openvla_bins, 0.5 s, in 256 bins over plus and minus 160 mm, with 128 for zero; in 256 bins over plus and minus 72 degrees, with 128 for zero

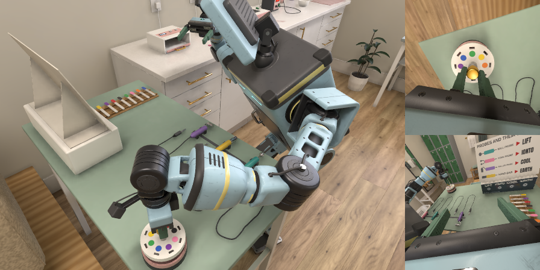R -44 -402 1100, -45 76 -47, -88 -27 40, 110. L -98 225 640, 0 77 64, -29 -61 74, 26. Base. Camera 685, 0 -77 -63

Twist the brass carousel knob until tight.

128 128 128 128 128 128 255 128 128 127 127 203 191 1 128 128 128
